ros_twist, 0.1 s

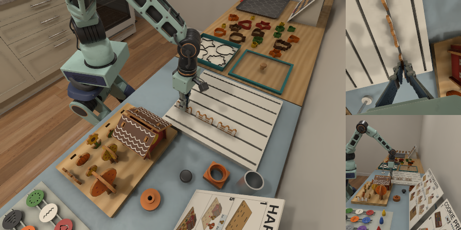R 460 -150 49, 0 0 -100, -38 -92 0, 6. Base. Camera 512 -628 609, -12 60 -79, 98 21 0

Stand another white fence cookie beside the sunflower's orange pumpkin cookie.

twist: {linear: {x: 0.000, y: 0.000, z: 0.069}, angular: {x: 0.00, y: 0.00, z: 0.00}}
gripper: {position: 0.007}
cmd_vel: {linear: {x: 0.000, y: 0.000}, angular: {z: 0.00}}
